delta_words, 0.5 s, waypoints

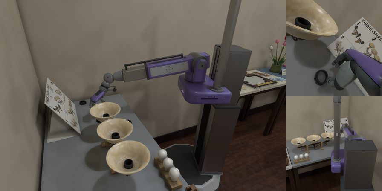R -303 633 1047, 0 100 0, -74 0 -68, 40, tips 15 20 122, 21 75 123, 4 75 123, -13 75 120, -28 77 107. Base. Camera 726, 1 44 90, 100 -1 0

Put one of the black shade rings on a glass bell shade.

R down 4 near 1 tipaway 0 open 6t500491501i499511500m501488495r501493498l501498500 B500500500
